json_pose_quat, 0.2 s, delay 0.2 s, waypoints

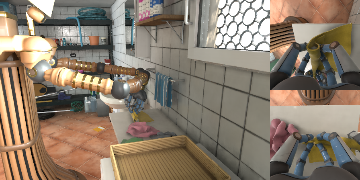R 670 -69 88, -33 2 -95, 72 66 -23, 22, tips 0 -20 178, 21 0 178, 0 22 178, -22 0 178. L 682 75 86, -33 2 -94, 72 66 -23, 27, tips 0 20 176, 19 -2 175, 4 -26 178, -22 6 176. Base. Camera 264 -1393 611, 29 92 -25, 95 -31 -1
{"right": {"position": [0.670, -0.069, 0.088], "rotation": [0.155, -0.409, -0.897, 0.059], "gripper": 0.022, "thumb": [0.000, -0.020, 0.178], "index": [0.021, 0.000, 0.178], "middle": [0.000, 0.022, 0.178], "ring": [-0.022, 0.000, 0.178]}, "left": {"position": [0.682, 0.075, 0.086], "rotation": [0.158, -0.410, -0.897, 0.058], "gripper": 0.027, "thumb": [0.000, 0.020, 0.176], "index": [0.019, -0.002, 0.175], "middle": [0.004, -0.026, 0.178], "ring": [-0.022, 0.006, 0.176]}, "base": [0.000, 0.000, 0.000]}

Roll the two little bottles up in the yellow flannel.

{"right": {"position": [0.669, -0.070, 0.090], "rotation": [0.134, -0.410, -0.901, 0.050], "middle": [0.000, 0.021, 0.178], "ring": [-0.021, 0.000, 0.178]}, "left": {"position": [0.682, 0.075, 0.088], "rotation": [0.137, -0.411, -0.900, 0.052], "gripper": 0.012, "thumb": [0.000, 0.016, 0.174], "index": [0.011, 0.000, 0.171], "middle": [0.000, -0.012, 0.171], "ring": [-0.011, 0.000, 0.171]}}
